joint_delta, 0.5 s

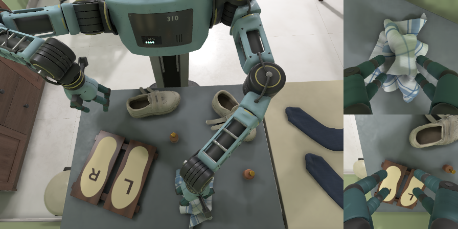R joints 125 67 -102 130 114 -98 -27, 344 -223 246, 0 0 -100, 0 100 0, 44, tips 19 -30 131, 19 30 131, -19 30 131, -19 -30 131. L joints 84 14 -94 60 -101 74 -24, 618 78 57, 20 0 -98, 31 -95 7, 52, tips 19 34 131, 19 -34 131, -19 -34 131, -19 34 131. Torso joints 616. Base. Camera 628 45 795, -39 -5 -92, 3 100 -6

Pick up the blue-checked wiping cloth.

R500500500500500500500501t500500500i500500500m500500500r500500500 L476483493463492473487501t500501500i500500500m500500500r500500500
